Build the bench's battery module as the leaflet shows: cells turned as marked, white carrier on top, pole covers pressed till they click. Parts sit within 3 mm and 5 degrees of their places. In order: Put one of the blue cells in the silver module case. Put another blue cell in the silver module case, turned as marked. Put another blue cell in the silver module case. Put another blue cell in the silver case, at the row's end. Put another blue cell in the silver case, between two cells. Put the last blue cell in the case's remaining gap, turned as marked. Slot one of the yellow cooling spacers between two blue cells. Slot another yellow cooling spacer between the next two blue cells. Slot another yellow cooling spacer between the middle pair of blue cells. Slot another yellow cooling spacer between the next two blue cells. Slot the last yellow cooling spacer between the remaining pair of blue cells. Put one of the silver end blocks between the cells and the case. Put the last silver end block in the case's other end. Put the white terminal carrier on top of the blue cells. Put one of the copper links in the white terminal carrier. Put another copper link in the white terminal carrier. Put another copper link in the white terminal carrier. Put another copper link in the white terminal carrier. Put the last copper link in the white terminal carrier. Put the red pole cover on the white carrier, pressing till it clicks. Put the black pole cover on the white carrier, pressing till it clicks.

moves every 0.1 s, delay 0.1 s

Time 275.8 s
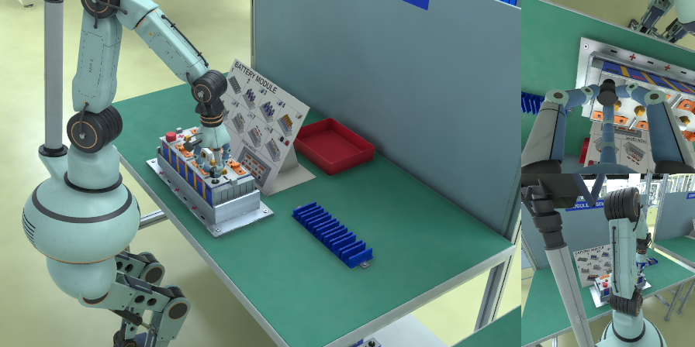C534 R466747621502600499470502595026t500478645i517511644m482511644e400635650

hold
R500504499
R499507499
R499508499
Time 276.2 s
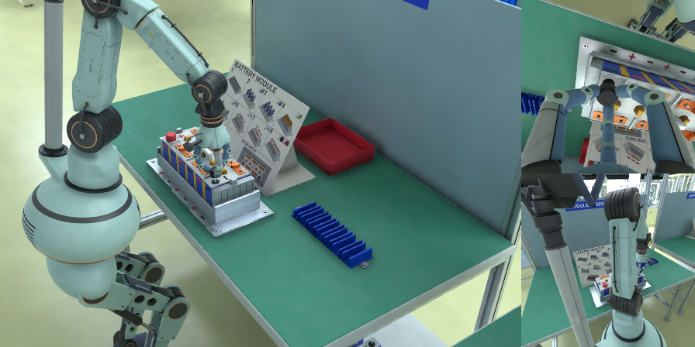C534 R466748621501600499470501595026t500478645i517511644m482511644e401635650

R500508500
R500507500
R500507500
R500509500
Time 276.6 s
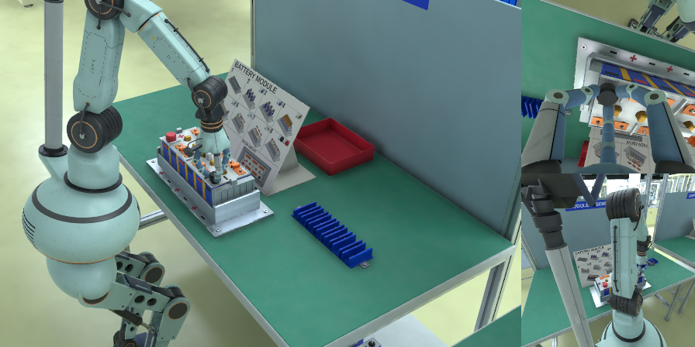C534 R466751621501600499470501595026t500478645i517511644m482511644e403635650

R500510500
R500510500
R500512500m533480475
hold
